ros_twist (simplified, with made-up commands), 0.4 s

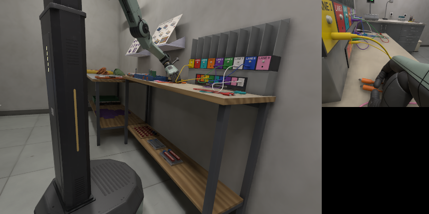R 642 -59 849, 37 -33 -87, -67 -75 0, 0, tips 22 42 129, 25 66 131, 8 52 89, -13 48 79. Base. Camera -310 -827 934, 69 69 -23, 72 -69 7

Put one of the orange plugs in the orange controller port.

twist: {linear: {x: -0.028, y: 0.039, z: 0.067}, angular: {x: 0.01, y: 0.00, z: 0.16}}
gripper: {position: 0.000}
thumb: {thumb_x: -0.001, thumb_y: 0.004, thumb_z: -0.002}
index: {index_x: 0.000, index_y: -0.006, index_z: -0.002}
middle: {middle_x: 0.000, middle_y: 0.000, middle_z: -0.013}
ring: {ring_x: 0.000, ring_y: 0.000, ring_z: -0.008}
cmd_vel: {linear: {x: 0.000, y: 0.000}, angular: {z: 0.000}}
